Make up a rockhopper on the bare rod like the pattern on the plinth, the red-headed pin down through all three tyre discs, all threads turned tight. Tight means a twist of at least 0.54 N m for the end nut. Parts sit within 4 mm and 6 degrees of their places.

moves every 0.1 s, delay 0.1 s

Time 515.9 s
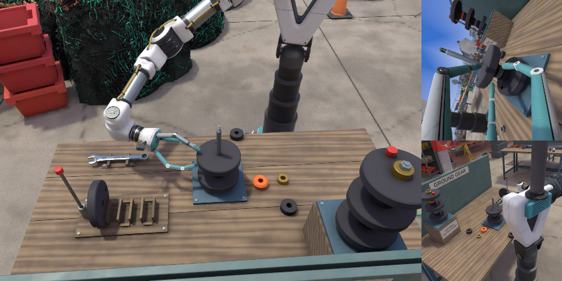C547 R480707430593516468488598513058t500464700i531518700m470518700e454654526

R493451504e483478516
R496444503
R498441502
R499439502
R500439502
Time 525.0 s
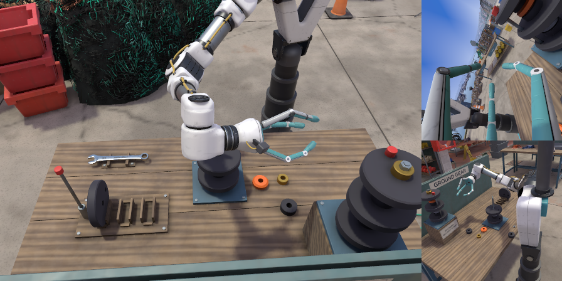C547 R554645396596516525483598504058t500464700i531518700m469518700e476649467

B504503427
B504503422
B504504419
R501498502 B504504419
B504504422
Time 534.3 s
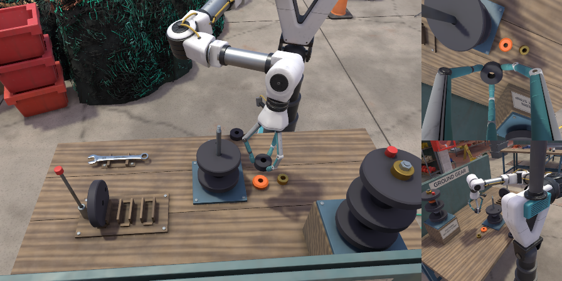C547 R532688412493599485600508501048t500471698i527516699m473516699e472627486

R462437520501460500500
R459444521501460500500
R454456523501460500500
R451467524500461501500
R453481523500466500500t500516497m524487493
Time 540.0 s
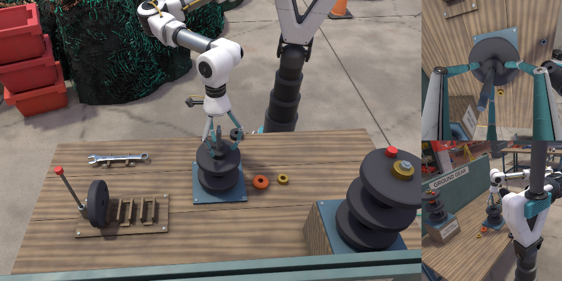C547 R503694427506599486561508579070t500459699i537521700m465521700e449627515

R543475498500507500500m499500500
R551488496500509500500
R556509497500510500500
R555527496500510500500
R552544497500510500500
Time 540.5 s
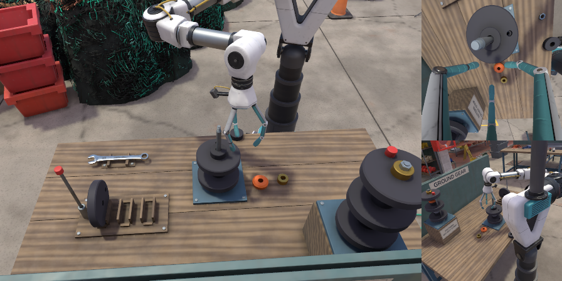C547 R522689426504599485570508571070t500458699i536521699m464521700e456626504

R547555498500510500500e527531480
R540562498500510500500
R534564499499510500500
R527559499499509500500
R522549500499507500500
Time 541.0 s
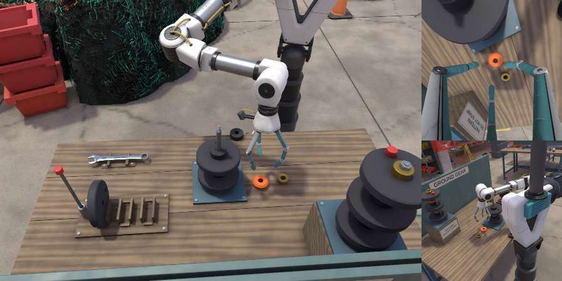C547 R540714424502599485580508560070t500458699i536521699m464521700e468640495

R516535499499505500500
R511523500499503500500
R506512500500502500500
R503504501
hold
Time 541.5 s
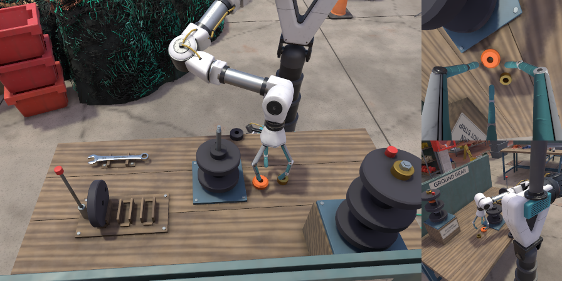C547 R545727424501599485584508554070t500458699i536521699m464521700e475649494

hold
R497501501
R492506502499500500500
R486513503
R484520504
R488524503
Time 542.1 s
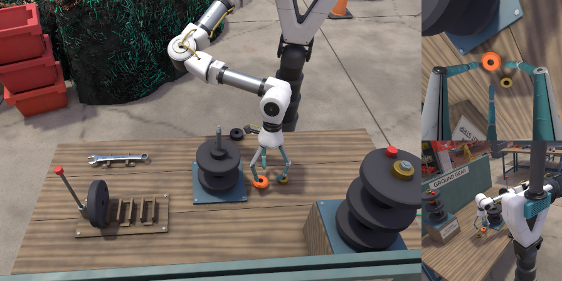C547 R543729424501599484584508554070t500458699i536521699m464521700e473650495

R493524501
R498518501
R500511501
hold
R501501500
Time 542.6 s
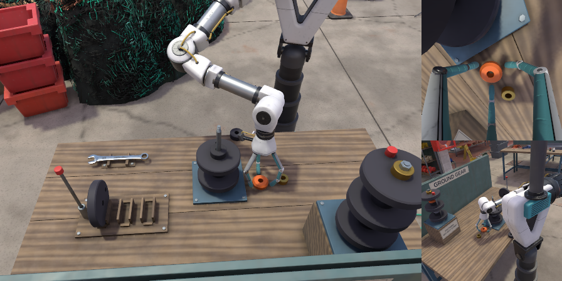C547 R539738425501599484584508554070t500458699i536521699m464521700e473653498

hold
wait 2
R501499501t500503500i498499500m503499500
Rt500505500i496497500m504498500
R501500501m504498500
Rt500505500i496498500m504497500
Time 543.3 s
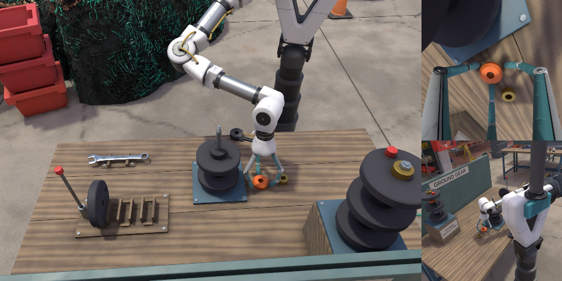C547 R539739425501599484584508554064t500462699i534519699m467519700e473653498

Rt500505500i496498500m504497500
Rt500505500i496498500m504497500
Rt500505500i496498500m505497500
Rt500499500i496498500m499500500
Rt500501500i499499500m502499500
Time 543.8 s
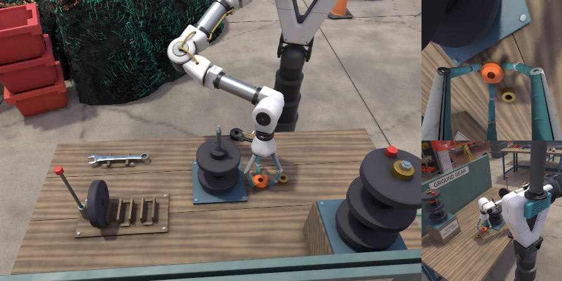C547 R539739425501599484584508554054t500467700i529517699m470517700e473654498

Rt500508498i491495498m510494497
Rt500516496i484490495m520489494
Rt500520495i477487493m525486492
Ri477487493m523486493
Rt500517496m523485493
hold
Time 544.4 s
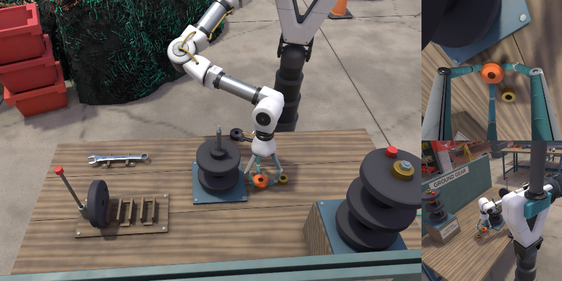C547 R539739425501599484584508554051t500469699i527516699m472517699e473654498

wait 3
R501496500
R500491500
R499481498500499500500
R496470496500498500500
R492455492500497500500
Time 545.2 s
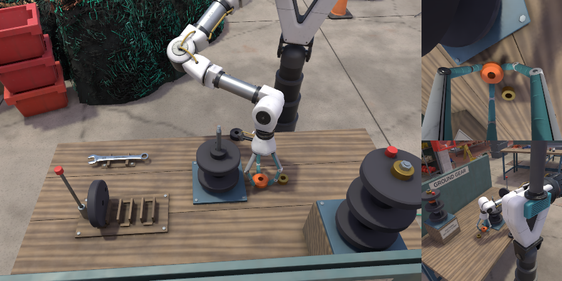C547 R539737425501599484583508554050t500469699i527516699m472517699e472653498

R488443489500495500500
R484432485500494500500
R481427483500492501500e486458492
R479424483500492501500e487457493
R477424484501491501500e487456496
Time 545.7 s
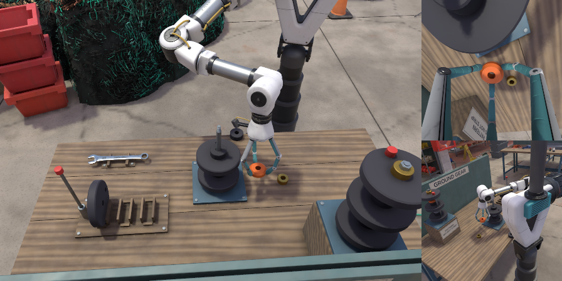C547 R533713419503599484579508560050t500469699i527516699m472517699e467640496

R474425488501492500500e487459500
R471427492501492500500e486461504
R467430498500492500500e484464509
R465434504500491500500
R462444514500492500500
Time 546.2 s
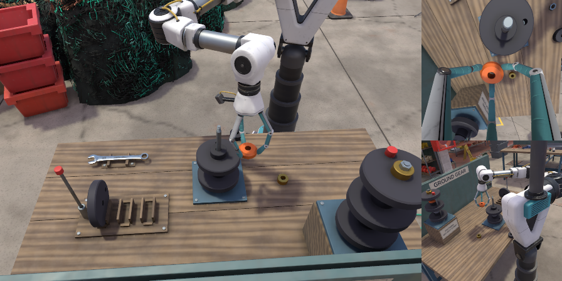C547 R520679414505599485570508571050t500469699i527516699m472517699e459619497

R461457522500492500500
R463473529501493501500
R468484530501494501500
R477493526501496501500
R485498519500497500500
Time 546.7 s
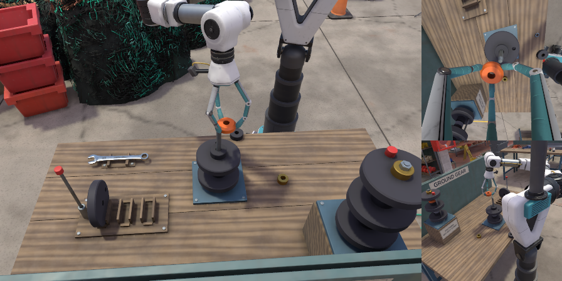C547 R504664424506599485562508578050t500469699i527516699m472517699e450614510

R493500511
hold
hold
hold
Rm522485493
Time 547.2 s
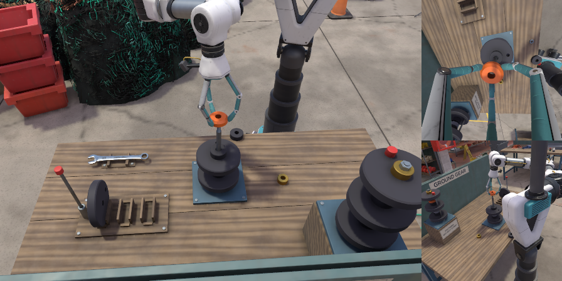C547 R500664428506599485560508579050t500469699i527516699m472517699e448614514

hold
R502499500
R502501500
R502504500
R502508500
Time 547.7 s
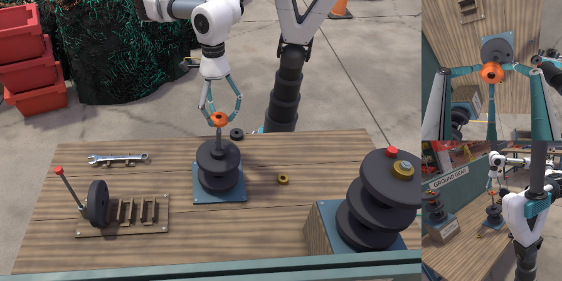C547 R501664428506599485560508579050t500469699i527516699m472516699e448614513

R502512500
R502516500
R501523500
R501532501
R501541501e499515506
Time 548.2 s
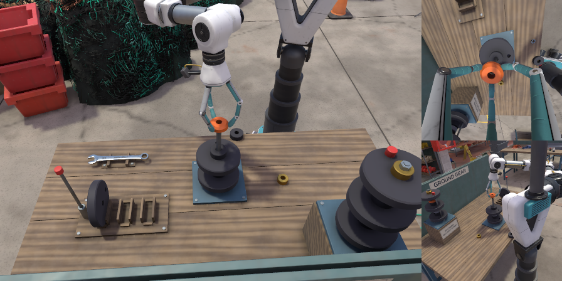C547 R501670427506599486560508579050t500469699i527516699m472516699e448617514

R501549501
R501547501
R501540501
R501528501
R502517501
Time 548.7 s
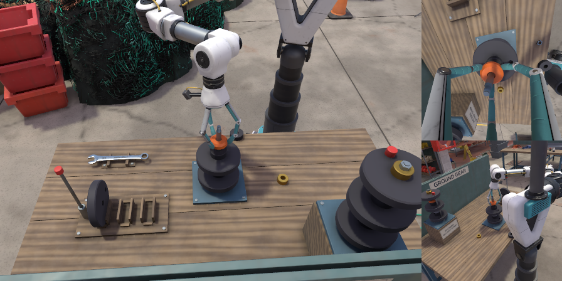C547 R501690427506599486560508579050t500469699i527516699m472516699e449625516

hold
R502502501
hold
hold
Rt500509498i489493497m512493497
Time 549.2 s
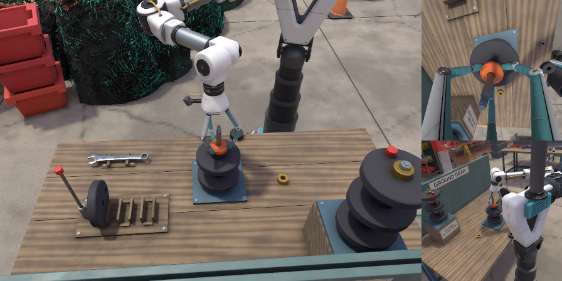C547 R501694427506599485560508579051t500469699i527516699m471516699e449627516

Rt500501500i500500501m501500500
Rt500499500i501501500m499501500
Rt500499500i501501500m499501500
Rt500498500i502501500m499501500
R501498500t500498500i502501500m498501500
Rt500493500i507503500m494503500
Ri506503500m495503500
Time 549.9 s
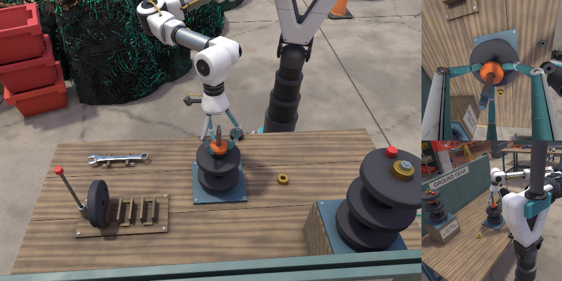C547 R501694427506599485560508579058t500465699i530518700m469518699e449627516

hold
hold
Rt500499501
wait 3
R501495501
R501491503500499500500
R499486509500496500500
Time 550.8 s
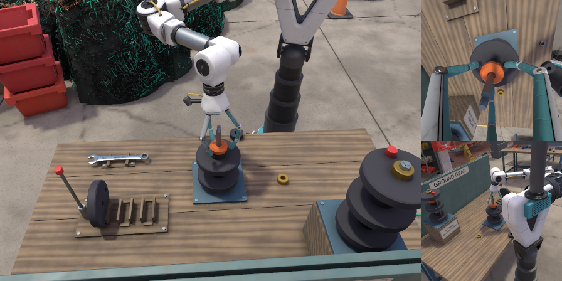C547 R501694427506599485560508579069t500459700i535521700m464521699e449626516

R497485517500493500500
R492487530499487499500
R490491543499481498500
R491502556498474497500
R495513565498469497500
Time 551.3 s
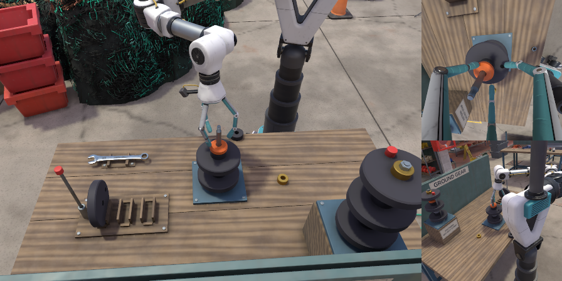C547 R498689438510598486546508589069t500459700i535521700m464521699e443623530

R503526568499467497500
R511534566499466496500
R521542560499465496500
R528547555498465496500e498503531
R534550548498465497500
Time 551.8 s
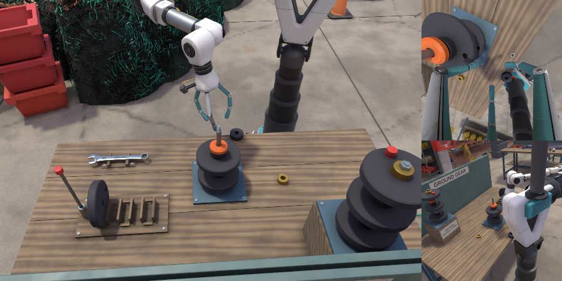C547 R500700464520597490503509600069t500459700i535521700m464521699e439623549

R538551542498466496500
R537547534498470497500
R533541527499474497500
R525530519499481498500
R517520512499487499500
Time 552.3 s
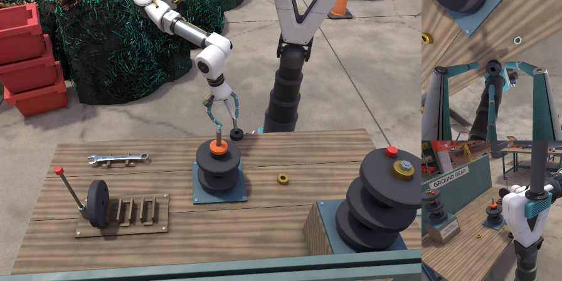C547 R517723483528596500454513588069t500459700i535521700m464521699e440631551

R509510506
hold
hold
hold
R501502500
R502507500
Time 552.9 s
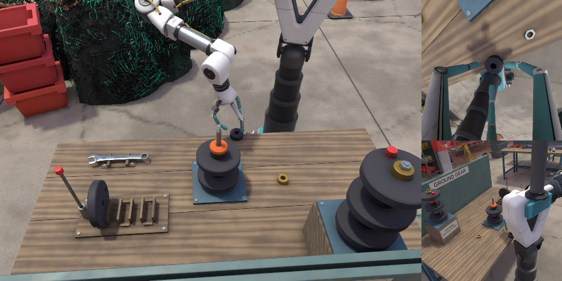C547 R520727485529596502447515584069t500459700i535521700m464521699e441633550

R502516500
R502522500501500500500
R502523500
R502521501
R501514501
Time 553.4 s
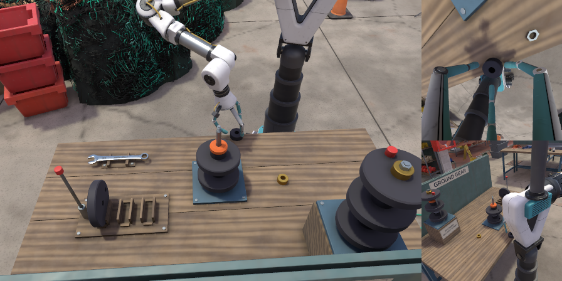C547 R520734485529596502447514584069t500459700i535521700m464521699e442636549

R501509501
hold
hold
hold
Rt500505499i496497500m504498500
R502501501
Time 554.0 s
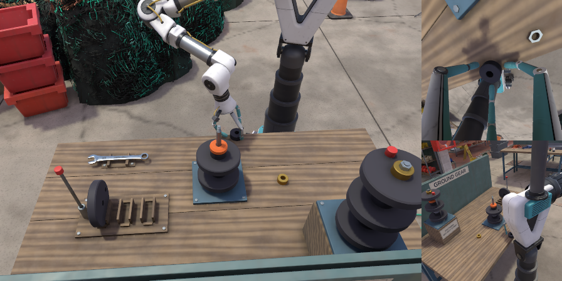C547 R520738485529596502447514584069t500459700i535521699m464521699e442638548

R502501501500500499500t500505500m504498500
R501501500t500504500i496498500m504497500
Rt500504500i496498500m504497500
Rt500501500m504497500
Rt500499500i497498500m500501500
